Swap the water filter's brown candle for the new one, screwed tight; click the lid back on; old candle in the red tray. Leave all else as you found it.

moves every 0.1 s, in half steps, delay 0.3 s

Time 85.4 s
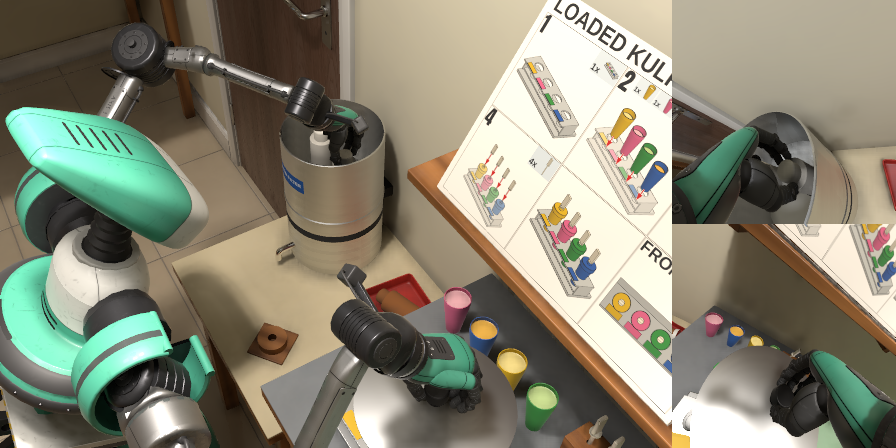C547 R528717377500600500594500533025t515526624i521566625m504566625r488561622l472563609e465731328 L499749528500600499448500415031t515476625i524430625m507430625r490459565l479461559e409697540

L498498501502420501500
L498500499502456501500
hold
hold
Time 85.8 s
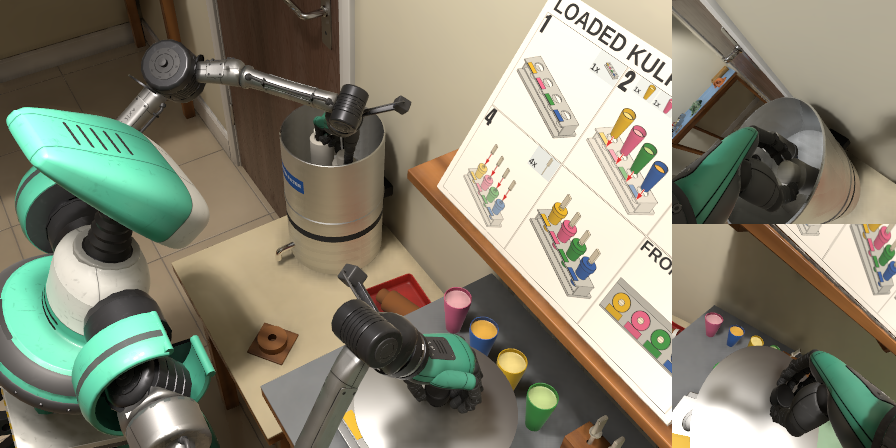C547 R528717377500600500594500533025t515526624i521566625m504566625r488561622l472563609e465731328 L500748528500600500530499405031t515476625i524431625m507430625r490460566l479460559e424698527

L498498501500500500500
hold
L500500500500502500500t500495500i500504500m500505500
L500500500500506500500t500494500
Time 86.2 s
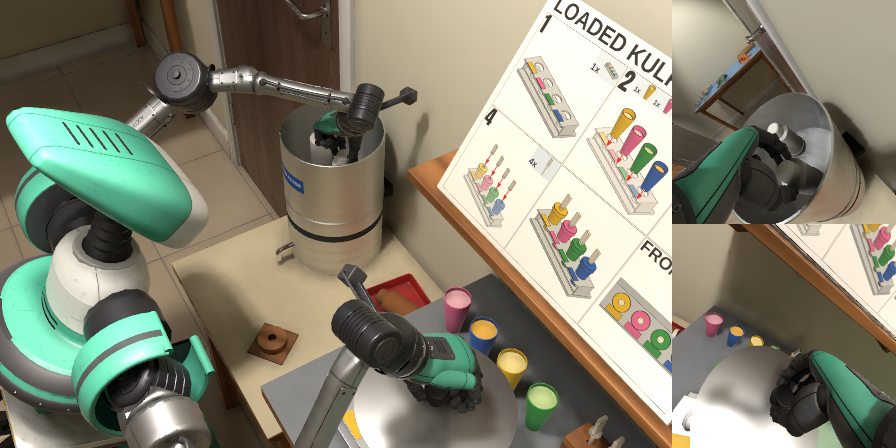C547 R528717377500600500594500533025t515526624i521566625m504566625r488561622l472563609e465731328 L499749528500600501548501412031t515476625i524431625m507430625r490460566l479460559e428700524

L498498501500516500500i500504500m500505500
L499498502500536500500t500495499i500501500m500502499
L499500502500562500500t501482495i499507498m499508497r500500498l500500498e458480535
L499500502499588498500t502471489i498512496m499512494r500500497
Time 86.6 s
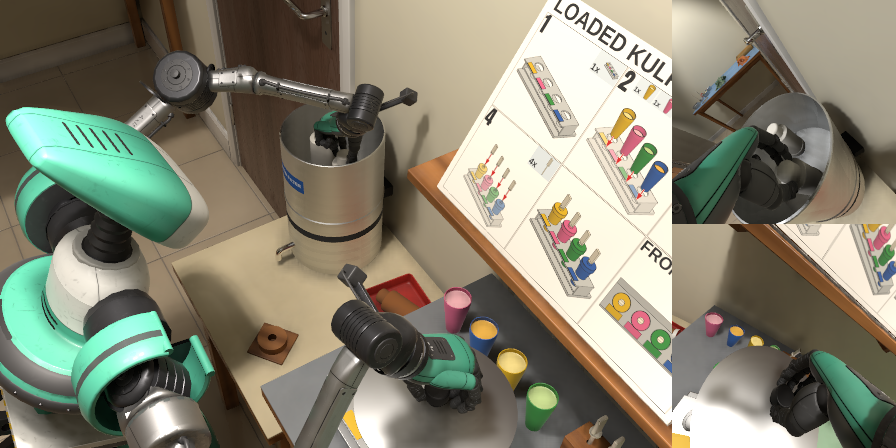C547 R528717377500600500594500533025t515526624i521566625m504566625r488561622l472563609e465731328 L500749528500600500546501411026t515474625i524433625m507433626r490460566l479460559e428700524

L499500502498604499500t503469488i498513496m499514494l501500497e422484564
L499500502498612499500t502469488i498514496m500514494r500500497
L499500502499614498500t502469488r500500497l501499498e414512572
L499500502499614498500l500500498
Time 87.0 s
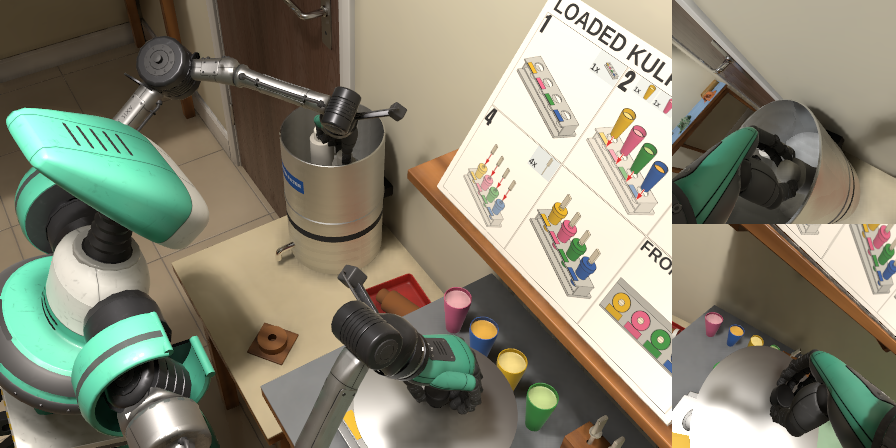C547 R528717377500600500594500533025t515526624i521566625m504566625r488561622l472563609e465731328 L500749528500600500499500400023t516472624i524434625m506435625r490460564l479460558e421697530

L498500501499614498500t501472489i498513496m500513495r500500497l500500498e422538564
L500500500498614501500t501474490i498512496m500512495l500500498
L500500500498614501500t501475492m499512496r500499497l500499498
L500500500498612499500t501476492i498511497m499512496l500499498e469556536
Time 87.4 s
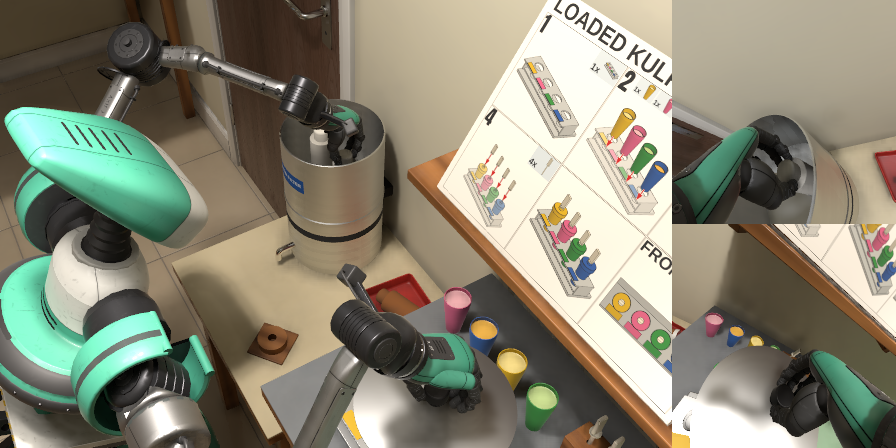C547 R528717377500600500594500533025t515526624i521566625m504566625r488561622l472563609e465731328 L499749528500600500436500423022t516472624i524434625m506435625r490460561l479460555e404699544

L500500500497610497500t501476492l500499498
L501500502498610499500t501477492m500511496r499499498
L501498502499610498500l500499499e538540502
L500498500499612498500
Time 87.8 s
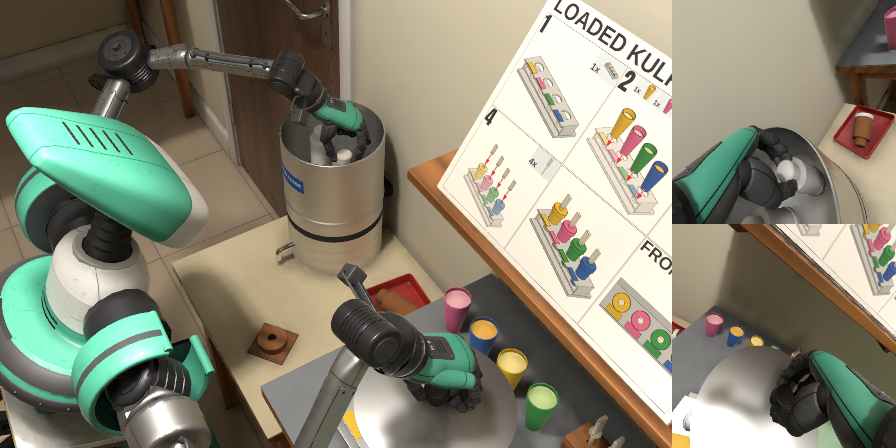C547 R528717377500600500594500533025t515526624i521566625m504566625r488561622l472563609e465731329 L499749528500600500400500501023t515472624i523434625m505435625r490459558l479459552e395709554

L500498500499610498500t500477493m500510496r500498499
L502498499498602501500e587516463
L502496499500586500500t499478493
L502496499500552500500
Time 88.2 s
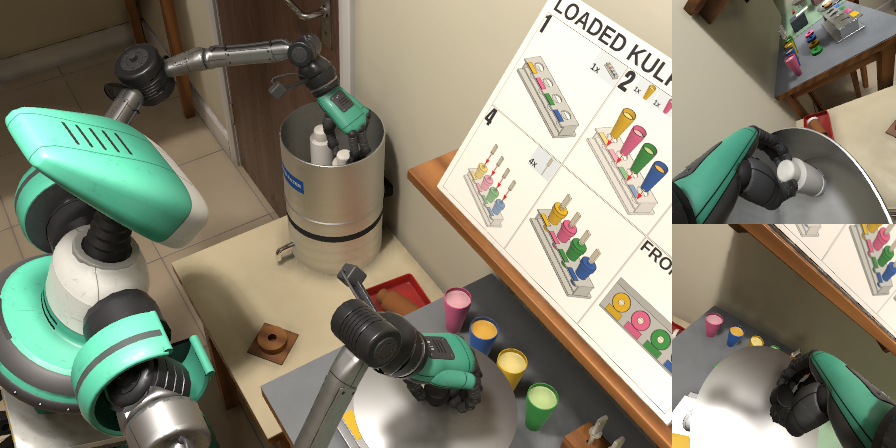C547 R528717377500600500594500533025t515526624i521566625m504566625r488561622l472563609e465731328 L499749528500600500429500570023t516472624i523434625m505435625r490458556l478458551e401718555

Li499510497
hold
hold
Lt498480493m500509496
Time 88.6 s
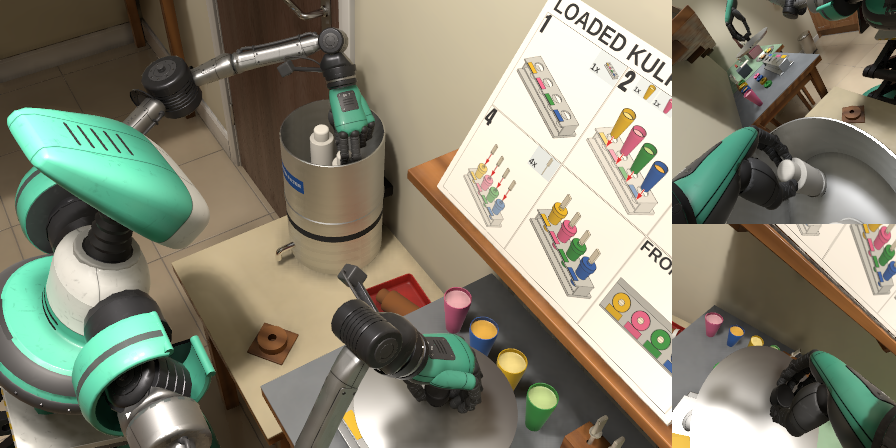C547 R528717377500600500594500533025t515526624i521566625m504566625r488561622l472563609e465731329 L499749528500600499470501595023t516472625i523434625m505435625r490457556l478458551e415721548

L498498501501494502500t499490498i499505499m500504499
L499498502501484502500t500501500i500499500m500500501
L499498502502464501500m500499500
L499498502502444499500t501501500i500498500m500499500
L498500501500420500500t500502500i500498500m500498499e428484533
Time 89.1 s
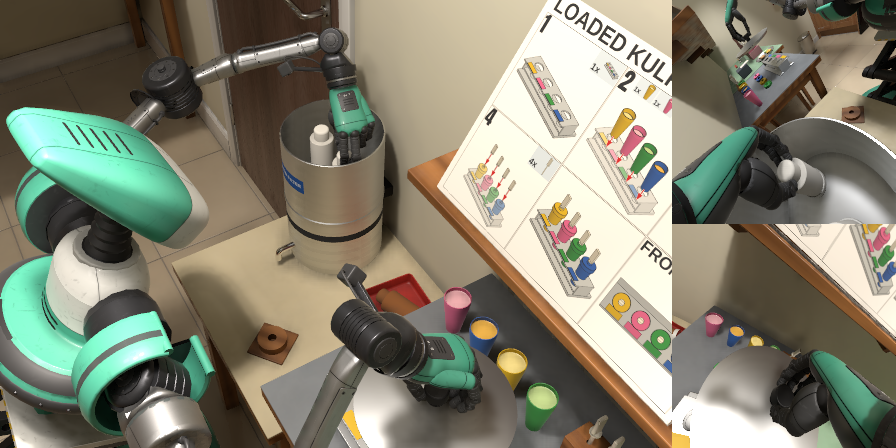C547 R528717377500600500594500533025t515526624i521566625m504566625r488561622l472563609e465731329 L499749528500600499468501595024t515473625i524434625m505434625r490457556l478458551e415721548

L498500499500400500500t501503500i500497500m500497500
L497500497500388500500
L499498496500386500500t500502500i500499500m500499500r500501501l500500501e445458505
L499498498500388500500t499500500i500501500r500502504l501502503
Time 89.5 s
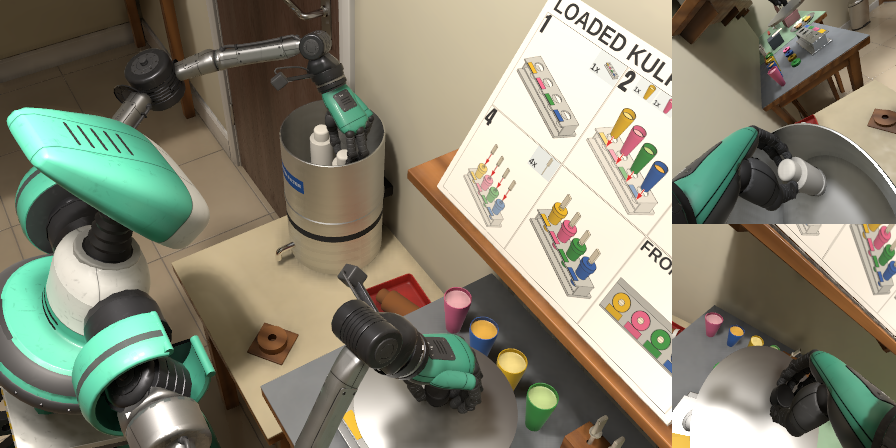C547 R528717377500600500594500533025t515526624i521566625m504566625r488561622l472563609e465731329 L500749529500600500431500572029t515475625i524431626m506432625r490457556l478458551e406719553

L499500498500390500500r500501503l501503504
L499502498502390501500m501500500r500502506l500501504e513444471
L500500500502388501500r500501504l500500503
L501496502504386501500r500500504l500500503e556460457
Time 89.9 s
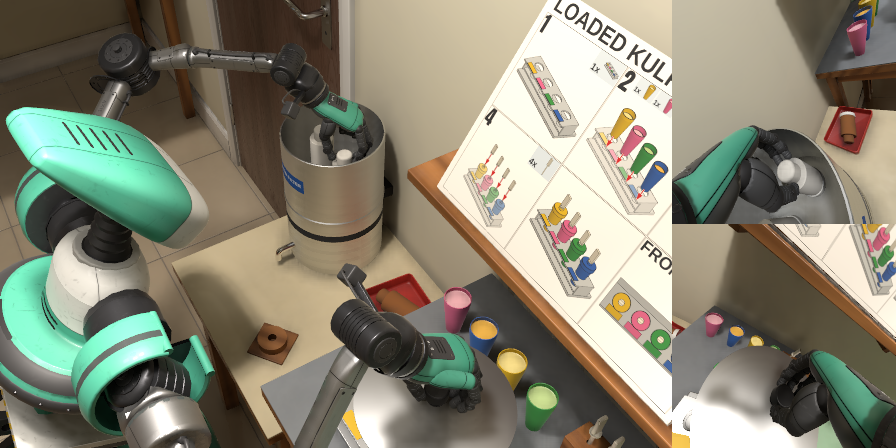C547 R528717377500600500594500533025t515526624i521566625m504566625r488561622l472563609e465731329 L499749528499600499401499512032t516477625i524429626m506430625r490458557l478458552e395712555

L499498502502384501500r500500503
L501498502502384501500l500500502
L500498500503384503500r500500502e586474428
L499498498503386503500l501500501e585476418
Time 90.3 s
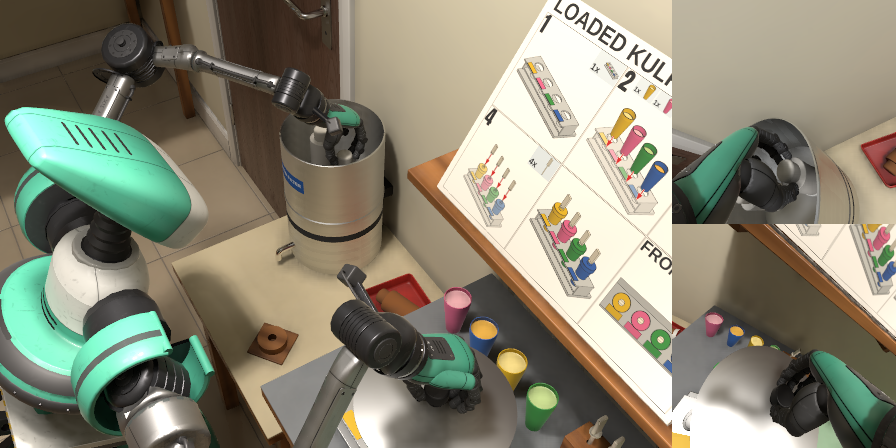C547 R528717377500600500595500533025t515526624i521566625m504566625r488561622l472563609e465731328 L499749528500600499427499432031t515477625i524430626m506430625r490459563l478460557e400702548

L499496498503388503500r500500501
L500496500503396503500
L500498500503408503500l500501501e564520438
L498500499502442501500
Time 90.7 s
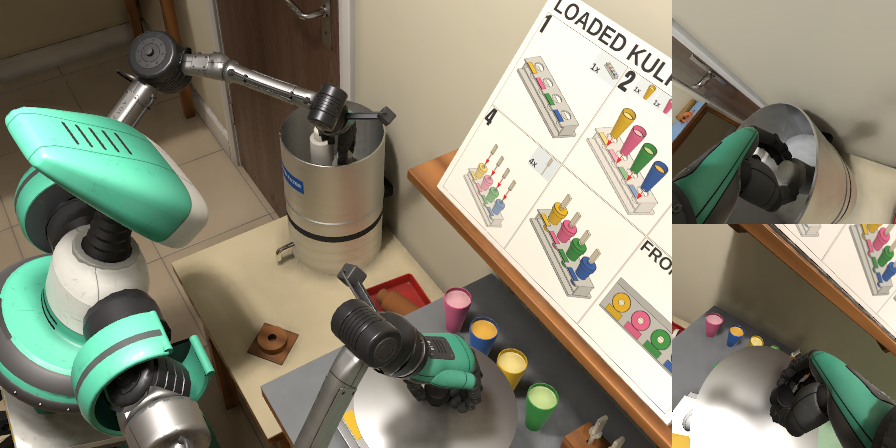C547 R528717377500600500594500533025t515526624i521566625m504566625r488561622l472563609e465731328 L500749528501600499497499400031t515477625i524430626m507430625r490459566l479460559e416698535

L497498497500476500500
hold
hold
hold
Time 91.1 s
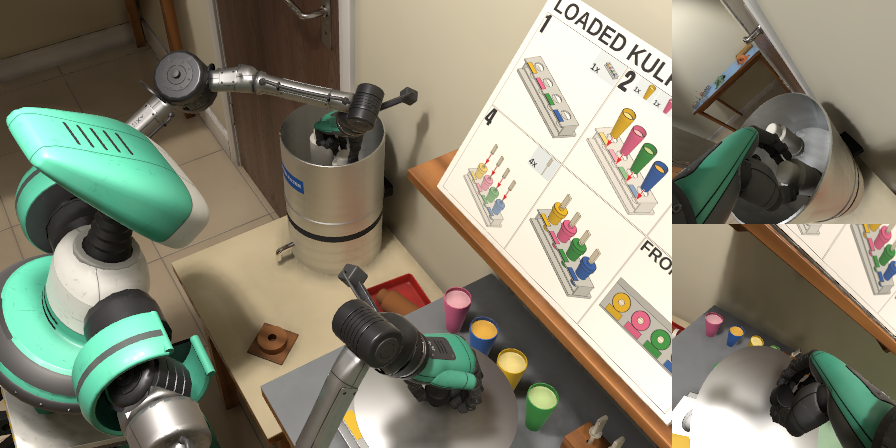C547 R528717377500600500594500533025t515526624i521566625m504566625r488561622l472563609e465731328 L500749528500600500548500412031t515477625i524430626m507430625r490459566l479461560e428700524

L500500500501504502500t500494500i499506500m500505500
L500498500500512500500
L498498501500532500500t500494500m500505500
L498500501500554500500t501488496i499505498m500505497r500500499l500500499
L498500501500580500500t502476491i499510496m499510495r500500497l501500497
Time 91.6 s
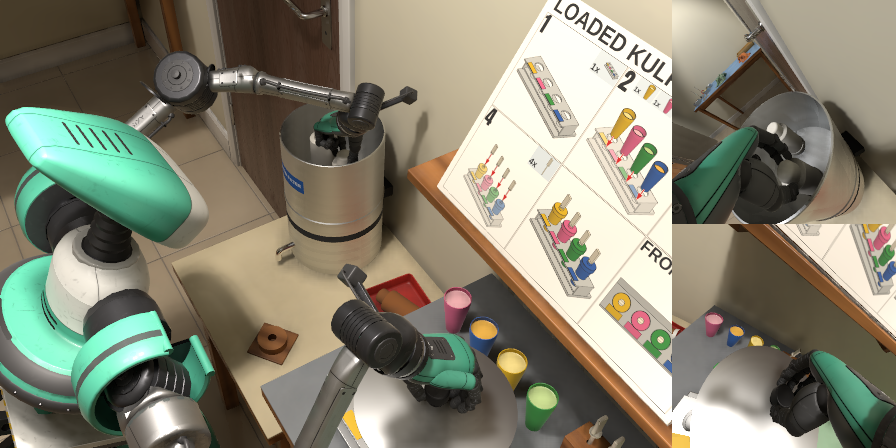C547 R528717377500600500594500533025t515526624i521566625m504566625r488561622l472563609e465731328 L500749528500600500548500412029t515476625i524431626m507431626r490459566l479461560e428700524

L498500501500600500500t502472490i499512496m499511495e428482560
L499498502499612498500t502471489i498514496m499512495r500500497l501499497
L499498502498614499500t502469487i498515495m500513494r500500497l501499497e414506570
L499500502498614499500t502468487m500514494
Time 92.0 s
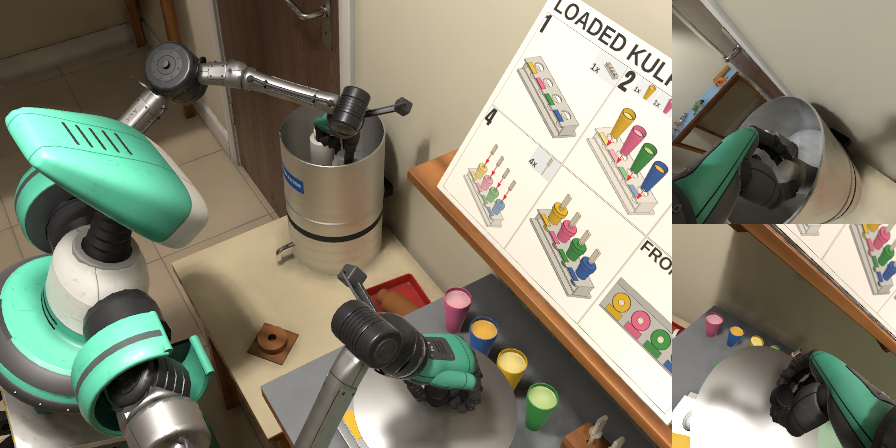C547 R528717377500600500594500533025t515526624i521566625m504566625r488561622l472563609e465731328 L500749528499600500515500401024t516473624i523434625m506434625r490460565l479461559e422698530

L499500502500614500500r500500497l500500498
L498500501500614500500t502469488m500513495r500500497l500500498e429542558
L498500501498614499500t501471489i498513496m500512495l500500498
L499498502496612499500t501473490r500499497l500499498
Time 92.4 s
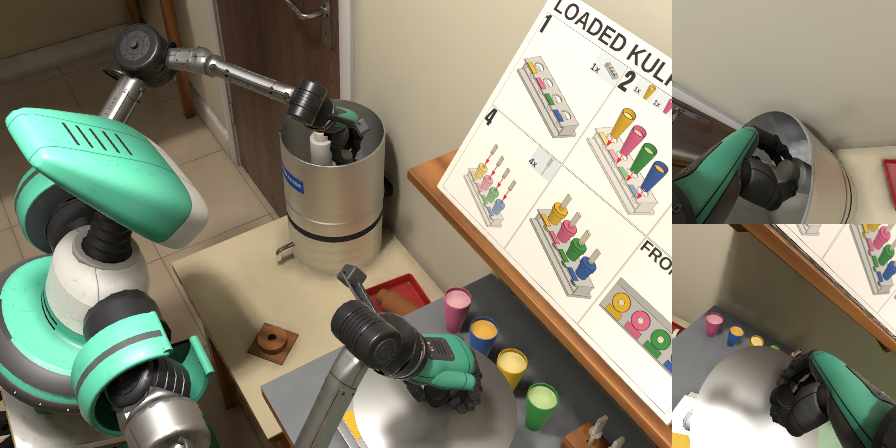C547 R528717377500600500594500533025t515526624i521566625m504566625r488561622l472563609e465731329 L500749528499600500440499420022t516472624i524435625m506434624r490460561l479460555e406699543

L499498502498610499500t501475491i498512496m499511495
L501498502498610499500t501476491l500499499e508544514
L501498502498610499500t501476492i498511497m500511496r499499499l500499499
L501496502498610501500m500511496
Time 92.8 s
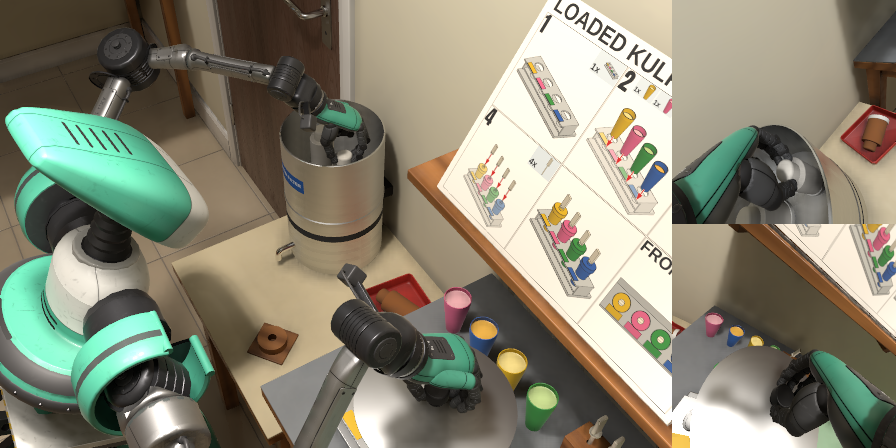C547 R528717377500600500594500533025t515526624i521566625m504566625r488561622l472563609e465731328 L499749528499600501401499486023t515472624i524435625m506434625r490459558l479460553e395709553

L501496502498612501500t501475491i498512496r499499499
L502496501496606501500r500498499e584520466
L502496501496594499500t500476492
L502496499498562501500
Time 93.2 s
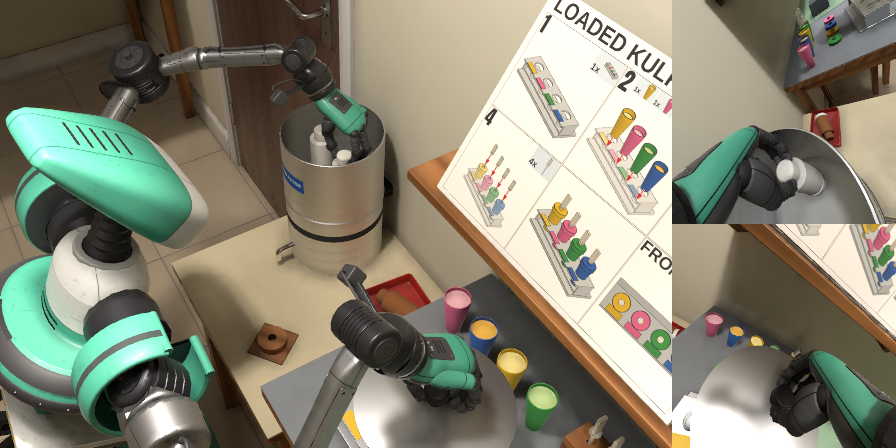C547 R528717377500600500594500533025t515526624i521566625m504566625r488561622l472563609e465731328 L499749528499600502419498558023t515472624i524434625m506434625r490458556l478459551e400717555

L500496500498528501500
hold
hold
L501496502500492500500t500479493i498511497m500510496
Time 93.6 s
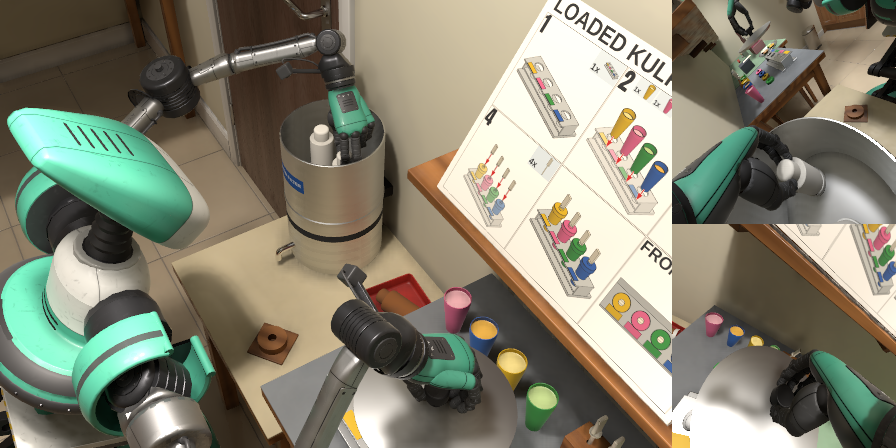C547 R528717377500600500594500533025t515526624i521566625m504566625r488561622l472563609e465731329 L499750528500600501468499595023t516472624i524434625m506434625r490457556l478458551e414721548

L499496502500484500500t500491498i499504499m500504499
L499496502501464502500t500501500i500499500m500499500
L499496502501444502500i500499500e449488525
L501498502500418500500t500502500i500499500m500499500
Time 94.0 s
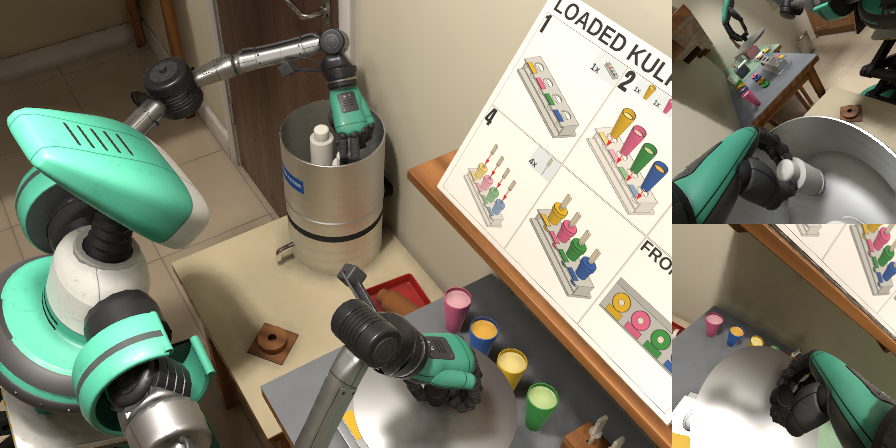C547 R528717377500600500594500533025t515526624i521566625m504566625r488561622l472563609e465731329 L499750528500600500470500595023t516472624i524434625m506434625r490457556l478458551e415721548

L500498500500398500500t500502500i500499500m500498500
L498500499498388501500t500502500i500499500e428468518
Re500500500 L499500496500386500500i500499500
L499498496499386498500m500501500
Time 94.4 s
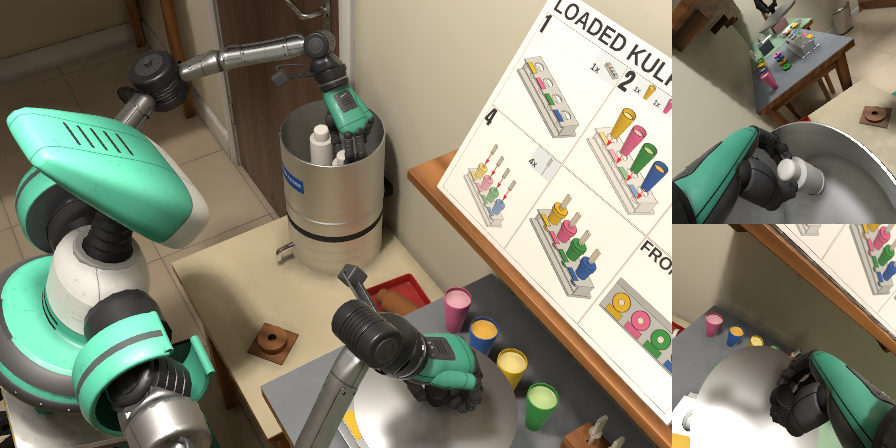C547 R528717377500600500594500533025t515526624i521566625m504566625r488561622l472563609e465731328 L500749529500600502438499578027t515474624i525431625m506432625r490457556l478458551e406719553

L499504498500384500500t500502500i499500500r500501502l500501501e491448482
L500498500502384499500r500502504l500501503
L500498500502386499500t500501500m500499500r500504505l500501503
L500498500502386499500m500499500r500502506l501501505
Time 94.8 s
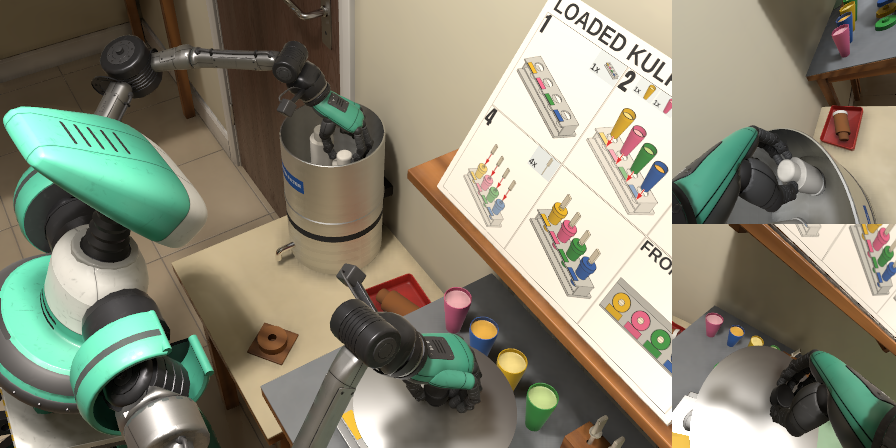C547 R528717377501600500594499533025t515526624i521566625m504566625r488561622l472563609e465731328 L499749528499600501402499522030t515475624i525430626m506430625r490457556l478458551e395712555

L501500502502384501500r500500504
L500498500502384501500r500499503l500500503
L500498500502386501500r500500502l500500502
L499498498503386503500r500500502l500500502e586488423
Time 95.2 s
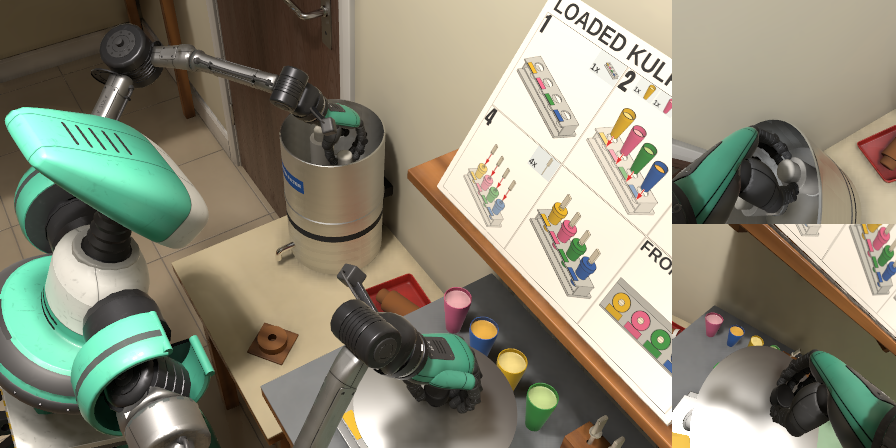C547 R528717377500600500594500533025t515526624i521566625m504566625r488561622l472563609e465731328 L499749528500600499421499438031t515477624i524430626m506430625r490460561l478460555e400702548

L499500498503386503500r500500502
L499498498502396501500t500499500
L499500498501412502500l501501501e563522443
L499498498501446502500
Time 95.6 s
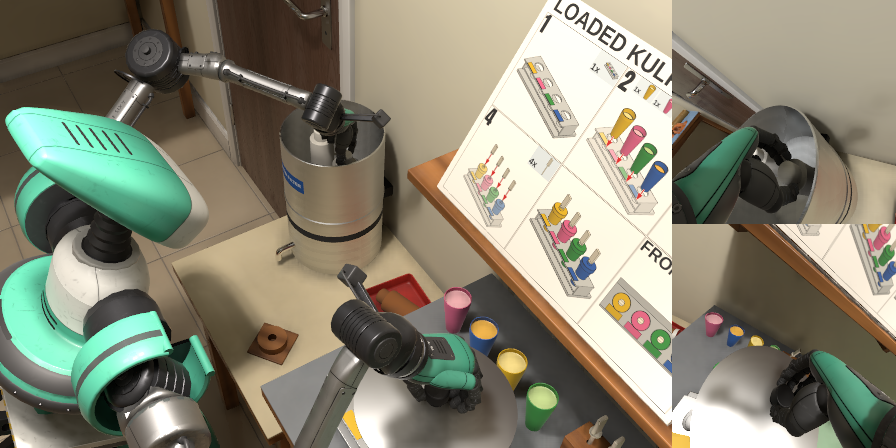C547 R528717377500600500594500533025t515526624i521566625m504566625r488561622l472563609e465731328 L500749528501600499479500402032t515477624i524430626m506430625r490460564l478460558e416698535

L499498498501478502500
hold
hold
L498500501
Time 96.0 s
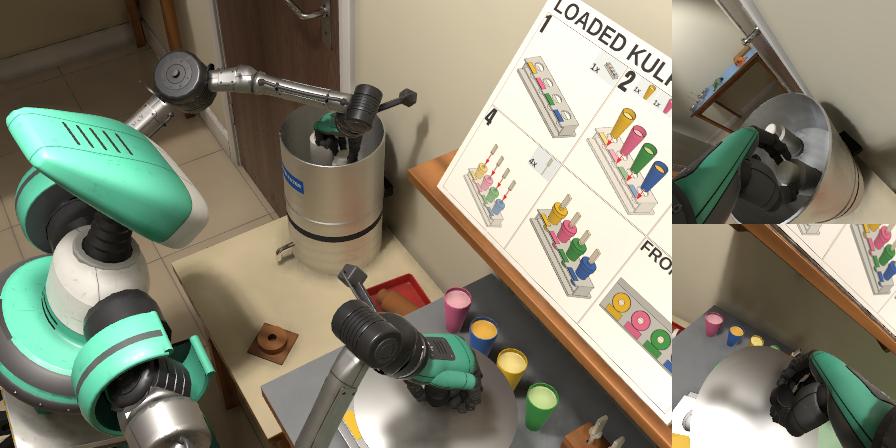C547 R528717377500600500595500533025t515526624i521566625m504566625r488561622l472563609e465731328 L500749528500600500547500412031t515476624i524430626m506430625r490459566l479461560e428701524

L498500501500502500500t500495500i500505500m500505500
L498500501500506500500
L498498501500520500500t499500500i500506500m500505500
L498500501500542500500t500493498i499503499m500502499
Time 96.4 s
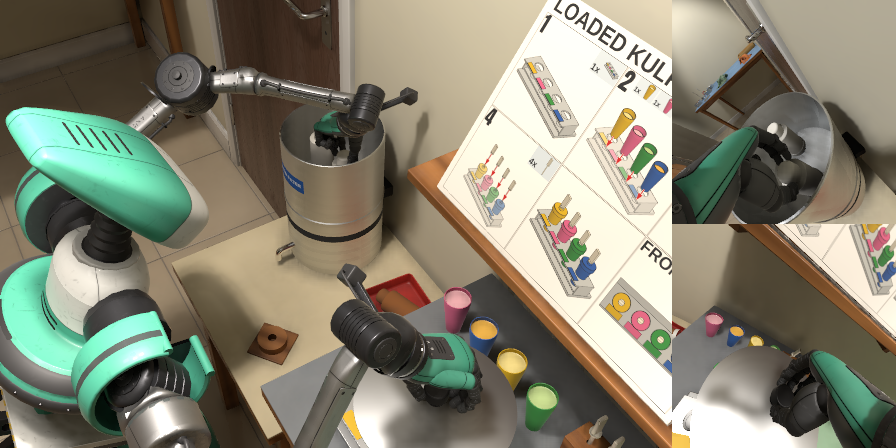C547 R528717377500600500594500533025t515526624i521566625m504566625r488561622l472563609e465731328 L499749528499600500548501412031t515476624i524430626m506430625r490459566l479461560e429701524

L498500501500568500500t501480494i499508497m500507496r500500497l500500498
L498500501499592498500t503468488i498513495m499512494l500500497e434478554
L498500501498608499500t503467487i498515495m499513494r500500497l501500497
L498500501498614501500t503467487i498515495m500514494r500500497l501499497
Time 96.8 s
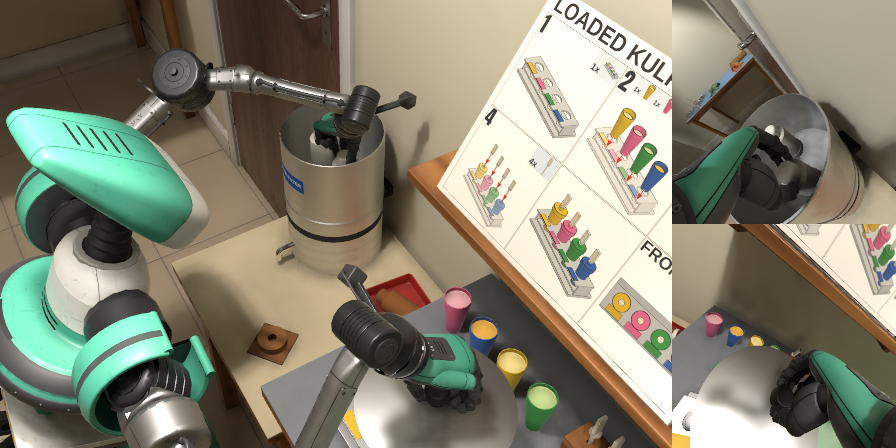C547 R528717377500600500594500533025t515526624i521566625m504566625r488561622l472563609e465731329 L499749528499600501535501406026t515475625i524435626m506434626r490459566l479461560e426700526

L499500502500614500500r500500497e416514570
L498500501499614498500r500500497l500500498
L498500501498614499500t502468488m499513495r500500497l500500498
L498500501498616499500t501471489i497514495l500500498e436550553
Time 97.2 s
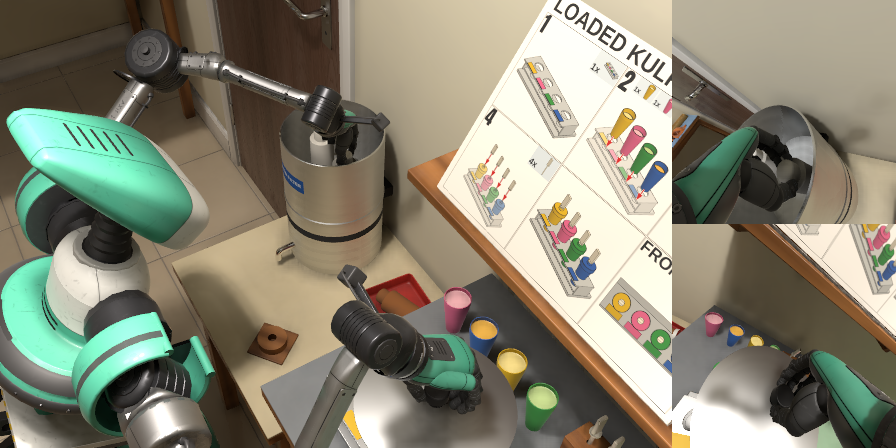C547 R528717377500600500594500533025t515526624i521566625m504566625r488561622l472563609e465731329 L500749528499600500467500406022t516473624i524435625m506435624r490460562l479461556e412698539

L498500501498614499500t501472490i498514496m499512495r500499497l500499498
L498500501498612499500t501474491i498513496m500511496l500499498
L498500501498610501500t501475492
L500498500498610501500t501476492i498513496r499499499l500499499e517544510
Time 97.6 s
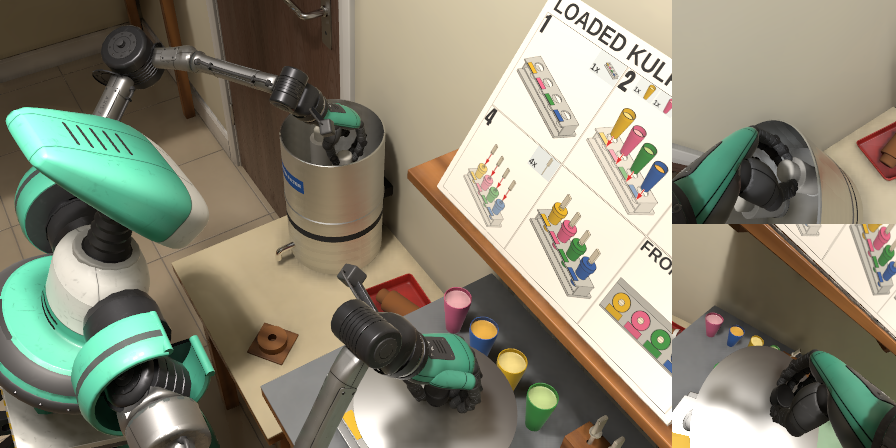C547 R528717377500600500594500533025t515526624i521566625m504566625r488561622l472563609e465731329 L499749528500600501409500458022t516472624i524435625m506435625r490460559l479460553e398705551

L500498500498610499500t501477492i498512496m500511496
L500498500498612499500r499499499l500499499
L500498500499610498500e578524474
L500496500499600498500
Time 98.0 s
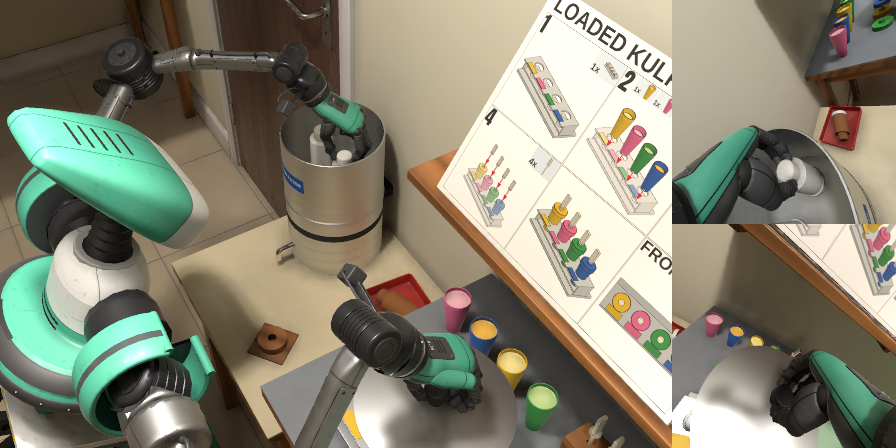C547 R528717377500600500594500533025t515526624i521566625m504566625r488561622l472563609e465731329 L499749528500600501403499524023t516472624i524434625m506434625r490459557l479459552e396715555

L500496500500580500500
L500496500500544500500t501476491i498513496r500499500
hold
L498496499
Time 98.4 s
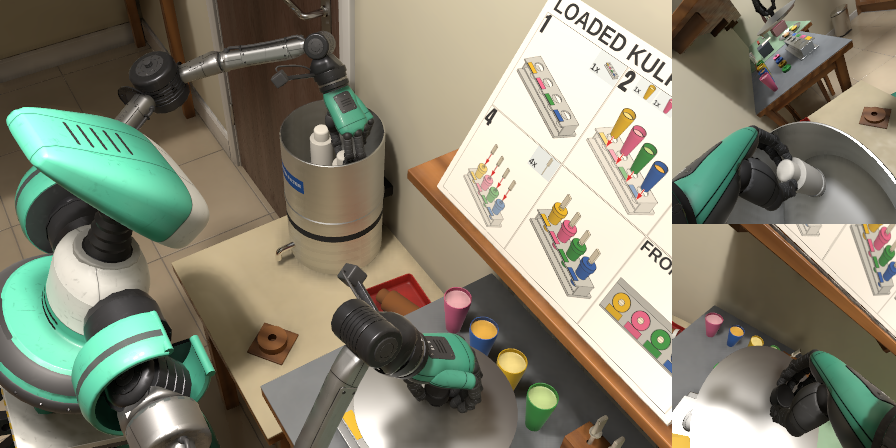C547 R528717377500600500594500533025t515526624i521566625m504566625r488561622l472563609e465731328 L499750528500600500453500588023t516472624i524434625m506434625r490458556l478458551e410721551

Lt499481494i498511497m500509497
Lt499482495i499510497m500508497
hold
hold
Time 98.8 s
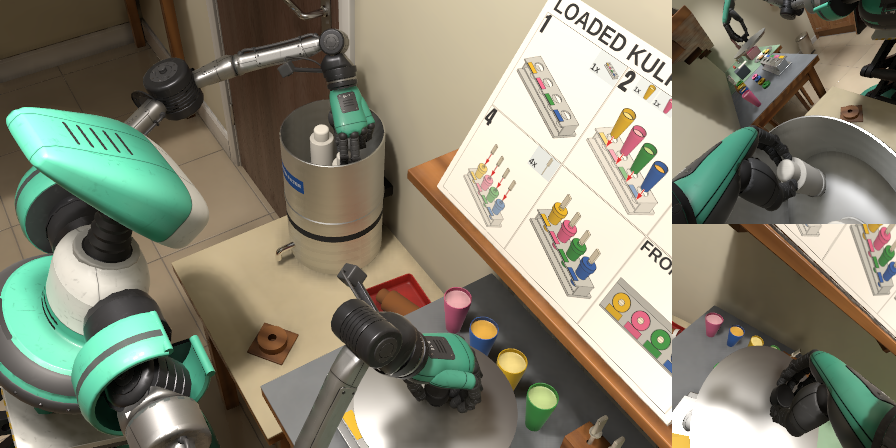C547 R528717377500600500594500533025t515526624i521566625m504566625r488561622l472563609e465731329 L499750528500600500471500596023t516472624i524434625m506434625r490457556l478458551e415722548

L498496501
L498494501
hold
hold
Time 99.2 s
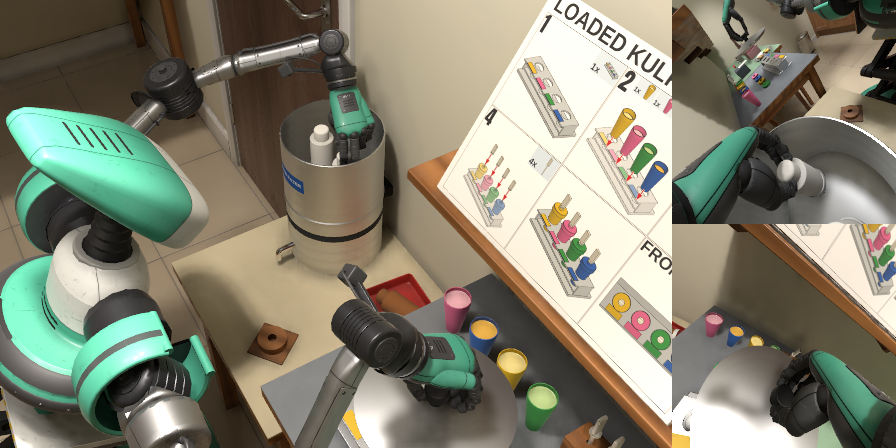C547 R528717377500600500594500533025t515526624i521566625m504566625r488561622l472563609e465731328 L499750528500600500470500596023t515473624i524434625m506434625r490457556l478458551e415721548

L496494501500494500500t500489497i499506499m500505498
L497494503500484500500t500498500i500501500m500501500
L497494503500466500500t500501500i500499500m500499500e466488518
L497496503500446500500t500502500i500499500m500499500
L496498501500420500500t501502499i500498499m500499499
L498502501500398500500t500503500m500499499
